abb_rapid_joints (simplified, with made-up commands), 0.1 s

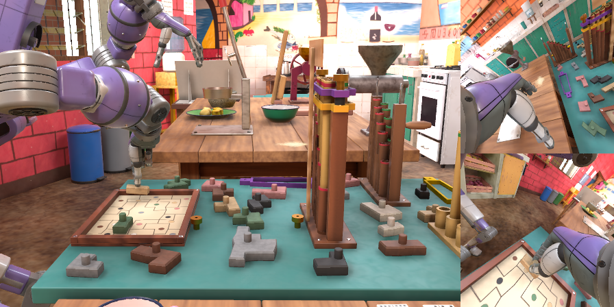R joints -23 124 56 113 136 -53 -57, 449 -132 822, -6 2 -100, -5 100 2, 2, tips 17 34 125, 17 57 127, 7 45 63, -10 44 55. L joints 142 16 -52 82 61 -115 52, 580 49 1094, 0 0 -100, -100 0 0, 96, tips 15 12 123, 21 -106 124, 4 -106 125, -13 -107 122. Torso joints 231. Base. Camera 434 -1221 1128, 22 95 -22, 97 -23 -1
T_ROB_R: MoveAbsJ [-23.1,124.1,56.4,112.6,135.7,-52.8,-56.8], v10, fine, tool0;
T_ROB_R: g_MoveTo 2.4;
T_ROB_R: Set_thumb [16.5,33.8,125.4];
T_ROB_R: Set_index [17.0,57.2,126.9];
T_ROB_R: Set_middle [6.7,45.1,62.9];
T_ROB_R: Set_ring [-9.9,43.5,55.4];
T_ROB_L: MoveAbsJ [142.2,16.4,-52.2,82.3,61.4,-115.1,52.0], v10, fine, tool0;
T_ROB_L: g_MoveTo 96.0;
T_ROB_L: Set_thumb [15.1,12.0,123.1];
T_ROB_L: Set_index [21.1,-105.7,124.2];
T_ROB_L: Set_middle [4.0,-106.2,125.3];
T_ROB_L: Set_ring [-12.5,-106.9,121.5];
Set_torso [230.6];
Set_base [0.0,0.0,0.0];

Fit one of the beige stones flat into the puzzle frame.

T_ROB_R: MoveAbsJ [-23.7,124.2,56.2,112.5,135.5,-52.3,-57.1], v30, fine, tool0;
T_ROB_R: g_MoveTo 0.0;
T_ROB_R: Set_thumb [19.2,50.9,120.2];
T_ROB_R: Set_index [19.0,39.5,120.3];
T_ROB_R: Set_ring [-9.9,43.6,55.4];
T_ROB_L: MoveAbsJ [142.2,16.4,-52.2,82.2,61.4,-115.1,52.0], v10, fine, tool0;
Set_base [-0.2,-0.1,0.0];
